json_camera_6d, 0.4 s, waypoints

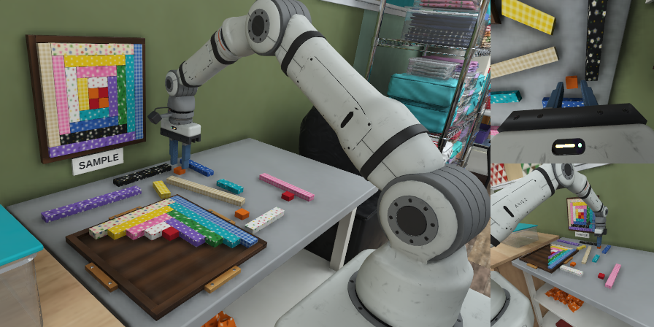R -187 -3 1041, -9 92 37, -81 -29 51, 33. Base. Camera 434, 9 -92 -37
{"arm": {"position": [-0.187, -0.003, 1.041], "rotation": [-0.578, 0.256, -0.775, -0.811, -0.287, 0.510], "gripper": 0.033}, "base": [0.000, 0.000, 0.000]}

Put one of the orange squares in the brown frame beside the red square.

{"arm": {"position": [-0.188, 0.005, 1.043], "rotation": [-0.579, 0.257, -0.774, -0.810, -0.289, 0.510], "gripper": 0.020}, "base": [0.000, 0.000, 0.000]}
